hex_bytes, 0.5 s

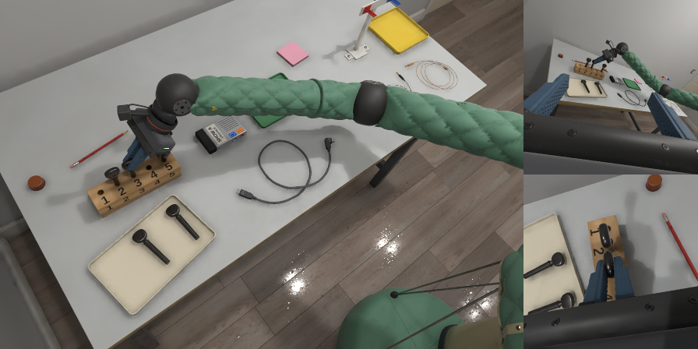R -206 820 455, -52 77 -38, -58 0 81, 11. L -20 602 -167, -25 7 97, 92 -28 26, 110. Camera 933, 11 88 47, 99 -12 0

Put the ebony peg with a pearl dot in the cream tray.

9B57F25FE7DB7CD76FFF48008007FF800800800000
